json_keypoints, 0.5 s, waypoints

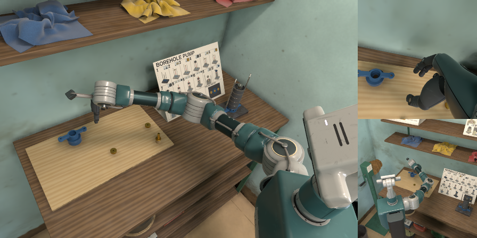R 706 -353 171, 15 9 -98, 43 -90 -2, 51, tips 15 14 124, 24 79 126, 6 80 125, -10 40 66, -21 39 59. Base. Camera 340 260 886, 4 -69 -72, -98 -18 12
{"arm": {"points": [688.2, -363.7, 288.8, 690.7, -320.8, 171.4, 721.3, -384.3, 170.0], "thumb": [15.0, 13.9, 124.2], "index": [24.1, 79.3, 125.7], "middle": [5.9, 79.6, 125.2], "ring": [-9.6, 40.0, 66.3], "little": [-21.2, 38.6, 59.2]}, "base": [0.0, 0.0, 0.000]}

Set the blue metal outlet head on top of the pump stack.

{"arm": {"points": [779.3, -333.9, 278.0, 778.7, -290.0, 160.8, 818.6, -348.2, 160.1], "thumb": [15.2, 13.9, 124.1], "ring": [-9.6, 39.9, 65.9], "little": [-21.1, 38.4, 59.1]}, "base": [0.0, -0.1, 0.000]}
